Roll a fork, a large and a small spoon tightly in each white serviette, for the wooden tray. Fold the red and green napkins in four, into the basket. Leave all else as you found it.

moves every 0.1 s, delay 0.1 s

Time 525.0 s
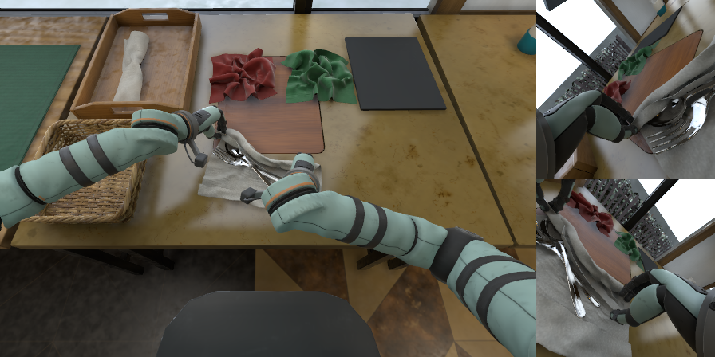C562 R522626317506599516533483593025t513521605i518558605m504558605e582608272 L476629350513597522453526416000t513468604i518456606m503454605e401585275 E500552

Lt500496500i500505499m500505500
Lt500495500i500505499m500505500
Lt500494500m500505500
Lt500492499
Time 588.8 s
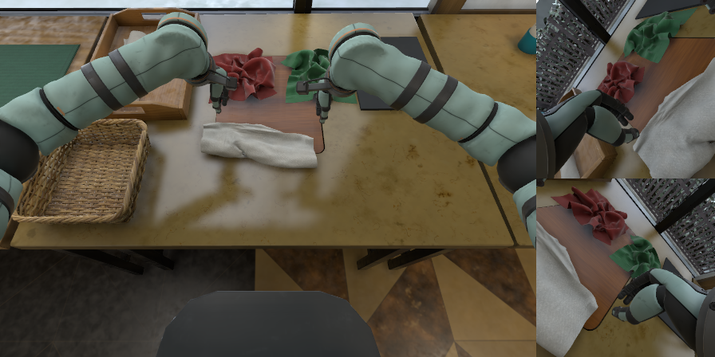C563 R537614351500598482500518598014t513526604i518553605m503553605e600575293 L478613356497599487482486403015t513474604i518447605m504447605e415571293 E500552

R502496497
hold
R500499499
hold
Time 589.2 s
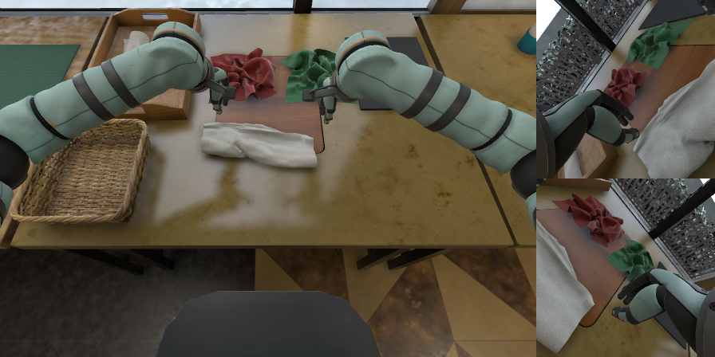C563 R538613350501599486499514599014t513526604i518553605m503553605e601575292 L479612355498600492481492402015t513474604i518447605m504447605e414572293 E500552

L500498498
Lt500503500i499497500m500497500
R502498497 L500500496t500509500i499491500m500491500
R505497495501500500500 L500501495501499500500t500514500i500486500m500486500
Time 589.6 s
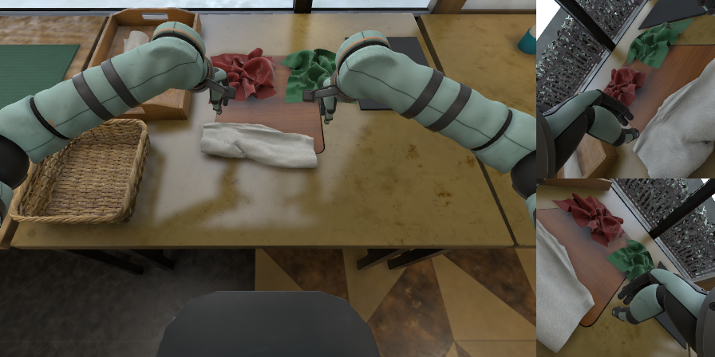C562 R538613350501599486499514599014t513526604i518553605m503553605e601575292 L479612355498600492481492402018t512476604i518445605m504446605e413572292 E500552

R506497494 L500501494t500517500i500483500m500483500
R505497494501500500500 L500501494501499500500t500519500i500482500m500482500
R504497494502500500500 L500501494501499500500t500519500i500482500m500482500
R504497494 L500502494501499500500t500518499i500486500m500482500
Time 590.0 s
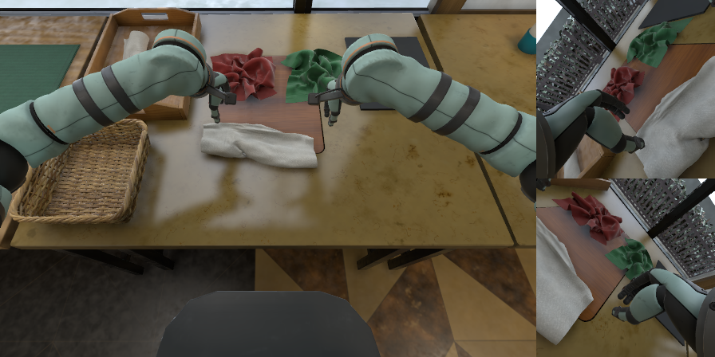C562 R540612348501599488499512599014t513526604i518553605m503553605e604575290 L479613353499600493483493402058t512495605i518425606m504425606e412573291 E500552

R505497494 L500502494502499500500i500491499
R505497493501500500500 L500501494i500494499
R505497494 L501501494501499499500
R505497494501500500500 L501501494501498499500
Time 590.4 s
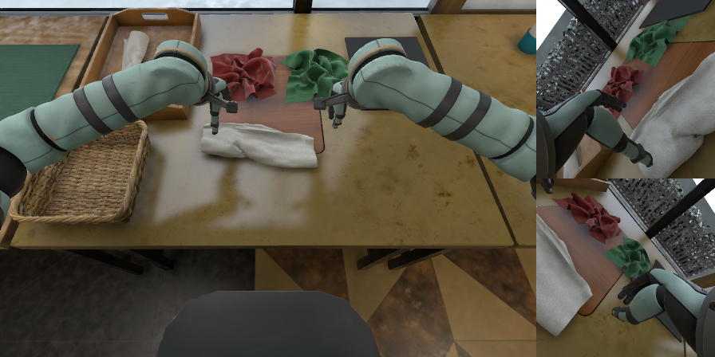C563 R542612345501599490499510599014t513526604i518553605m503553605e607574288 L479614350499600495484495401081t512510603i518411604m504411606e411575290 E500552

R505497494501500500500 L500501494
R505497494501500500500 L500501493501499500500
R505497494501500500500 L500501493502499500500
R504497494501500500500 L499501494
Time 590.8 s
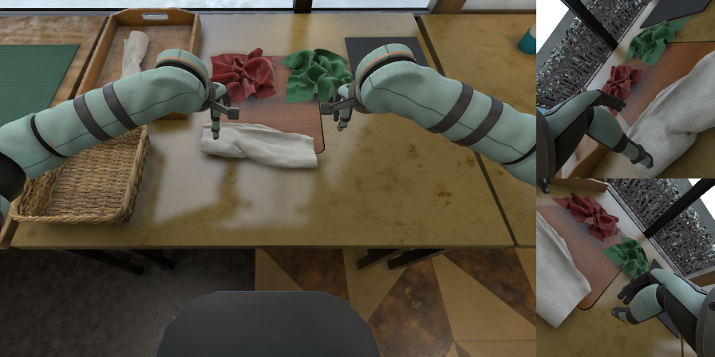C562 R545611343500600491499509600014t513526604i518553605m503553605e610574286 L479616348500600497486497401081t512510603i518412605m504410606e411576289 E500552

R504497494501500500500 L500501494501499500500
R505497494501500500500 L500502495501498500500
R504497495501500500500 L500503495
R504498495501500500500 L500504495
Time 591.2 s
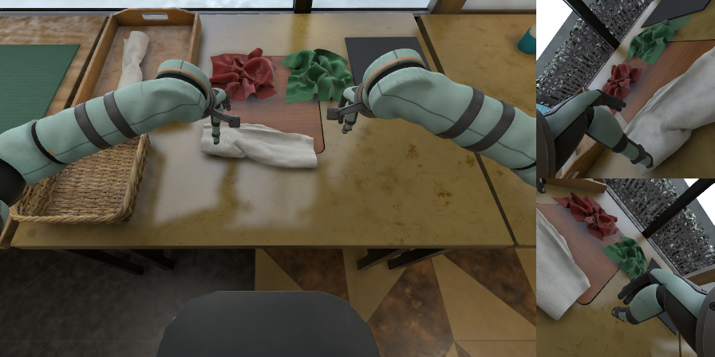C562 R547610341500600493499507600014t513526604i518553605m503553605e612574284 L479617346500600498488498401081t512510603i518412605m504410606e410577288 E500552

R503498495501500500500 L500504496501499500500
R503497496501500500500 L501504496
R503497496501500500500 L501504495
R503497495501500500500 L500504496500499500500
